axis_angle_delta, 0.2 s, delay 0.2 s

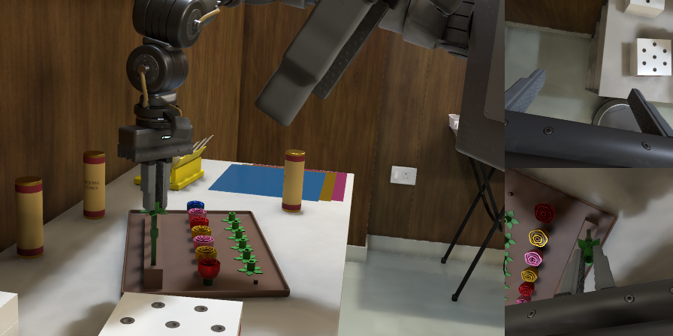R 561 -303 148, 0 0 -100, 83 56 0, 13. L 509 312 409, 45 -22 -87, -45 -89 0, 110. Base. Camera 617 683 451, -20 -95 -24, -98 19 6

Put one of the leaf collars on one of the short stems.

right position: 0.0 -0.1 -2.2; gripper: 1.0
left position: 0.0 0.0 0.0
base: 0.0 0.0 0.0
